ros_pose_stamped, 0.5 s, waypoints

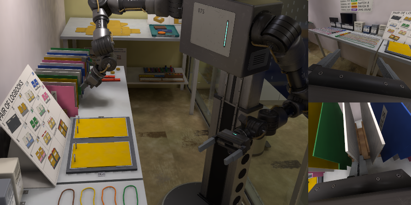R 487 -460 914, 57 -39 -72, -57 -82 0, 2. L 360 290 949, 99 1 -17, -2 -98 -17, 110. Base. Camera 1116 895 1616, -56 -69 -46, -79 61 5
right_pose: {position: {x: 0.4869, y: -0.4598, z: 0.9137}, orientation: {x: 0.885, y: -0.279, z: 0.357, w: 0.111}}
right_gripper: {position: 0.0023}
left_pose: {position: {x: 0.3602, y: 0.2903, z: 0.9488}, orientation: {x: -0.762, y: 0.065, z: -0.642, w: 0.060}}
left_gripper: {position: 0.1100}
base: {forward: 0.0000, left: 0.0000, turn_left: 0.000}

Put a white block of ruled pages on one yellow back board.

right_pose: {position: {x: 0.4788, y: -0.4775, z: 0.9126}, orientation: {x: 0.887, y: -0.269, z: 0.357, w: 0.112}}
right_gripper: {position: 0.0000}
left_pose: {position: {x: 0.3597, y: 0.2890, z: 0.9491}, orientation: {x: -0.761, y: 0.065, z: -0.642, w: 0.061}}
